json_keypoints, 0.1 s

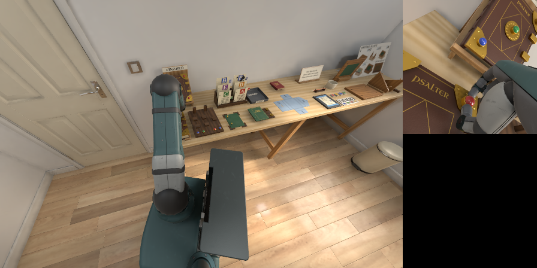R 211 -624 57, 1 -5 -100, 21 -98 5, 7, tips 17 31 107, 18 61 109, 7 46 62. Base. Head -82 52. Camera -50 99 774, 9 -61 -79, -99 -14 0
{"arm": {"points": [209.3, -618.8, 176.5, 207.9, -611.3, 56.0, 213.4, -637.4, 57.3], "thumb": [16.9, 31.4, 106.7], "index": [17.8, 60.7, 108.7], "middle": [6.5, 45.6, 62.4]}, "base": [0.0, 0.0, 0.000], "head": [-1.430, 0.906]}

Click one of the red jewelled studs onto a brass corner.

{"arm": {"points": [209.5, -619.1, 166.9, 208.5, -614.5, 46.6, 212.7, -634.0, 47.5], "thumb": [18.9, 45.9, 99.7], "index": [21.3, 44.6, 98.6], "middle": [6.6, 45.6, 62.6]}, "head": [-1.428, 0.906]}
